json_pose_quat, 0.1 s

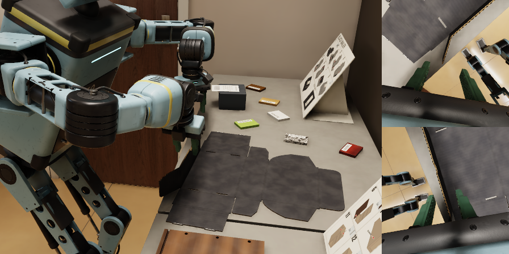R 422 -38 104, 0 35 -94, 100 -2 -1, 41. L 365 190 126, 3 1 -100, -76 -65 -3, 60. Base. Camera 762 -1033 669, -28 86 -43, 95 32 1
{"right": {"position": [0.422, -0.038, 0.104], "rotation": [0.126, -0.703, -0.689, -0.123], "gripper": 0.041}, "left": {"position": [0.365, 0.190, 0.126], "rotation": [0.010, -0.908, 0.418, -0.013], "gripper": 0.060}, "base": [0.000, 0.000, 0.000]}

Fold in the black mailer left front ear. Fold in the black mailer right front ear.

{"right": {"position": [0.403, -0.077, 0.117], "rotation": [0.075, -0.789, -0.606, -0.077], "gripper": 0.048}, "left": {"position": [0.365, 0.190, 0.118]}}
